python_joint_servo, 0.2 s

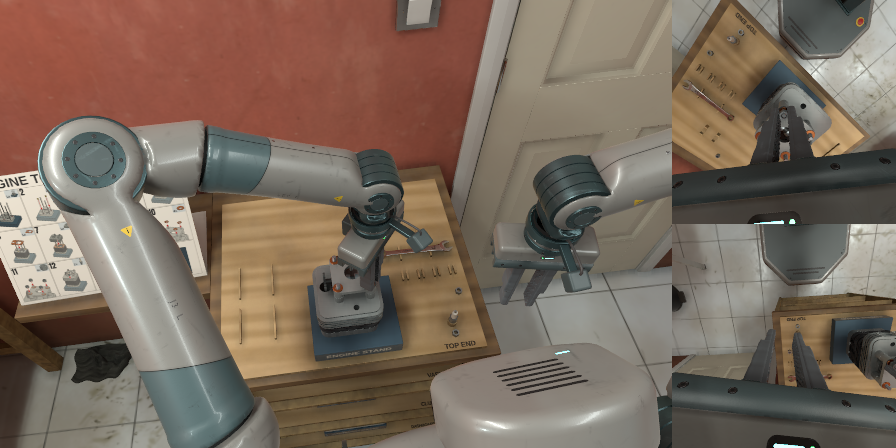R joints 140 37 -110 140 -54 71 102, 343 -152 284, 0 0 -100, 21 98 0, 27. L joints 130 23 -114 125 -62 66 139, 436 69 235, 0 0 -100, -78 63 0, 12. Torso joints 633. Base. Camera -5 151 1017, 59 -4 -81, -12 -99 -4
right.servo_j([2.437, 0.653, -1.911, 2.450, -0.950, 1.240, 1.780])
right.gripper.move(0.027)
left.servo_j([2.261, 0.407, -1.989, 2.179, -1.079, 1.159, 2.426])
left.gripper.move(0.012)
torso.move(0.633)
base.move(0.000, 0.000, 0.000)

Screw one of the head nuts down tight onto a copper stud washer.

right.servo_j([2.437, 0.653, -1.912, 2.451, -0.950, 1.239, 1.781])
left.servo_j([2.181, 0.436, -1.892, 2.183, -1.127, 1.243, 1.889])
left.gripper.move(0.000)
